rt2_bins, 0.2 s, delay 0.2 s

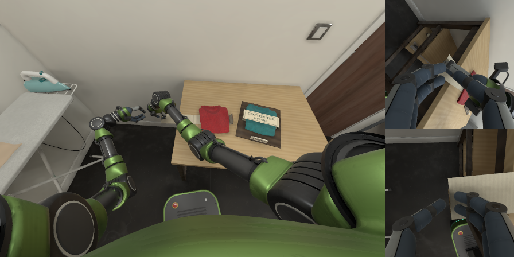R 675 130 29, 18 -9 -98, -17 -98 6, 13, tips 0 -15 145, 12 15 146, -12 14 146. L 654 226 103, 43 -64 -64, 36 -53 77, 12, tips 0 15 145, 12 -14 147, -12 -14 147. Base. Camera 102 -8 766, 51 -8 -85, -15 -99 0

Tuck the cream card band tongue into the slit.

0 128 128 128 128 128 128 226 128 128 128 128 128 128 128 128 128 128 128 128 128 128 128 231 128 128 128 128 128 128 128 128 128 128 128 128
